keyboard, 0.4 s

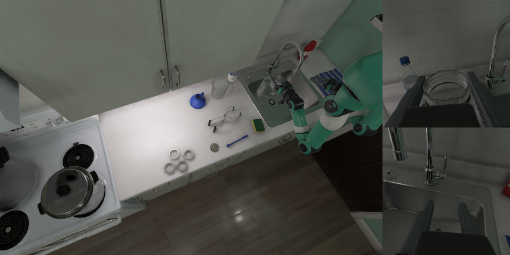R 911 993 840, -47 41 78, 85 0 52, 36. L 563 883 756, -19 22 96, 98 0 19, 62. Base. Camera 1181, 4 91 41, 100 -4 0

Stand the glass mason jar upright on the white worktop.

R> w1 L> x10 B -12 36 0.0
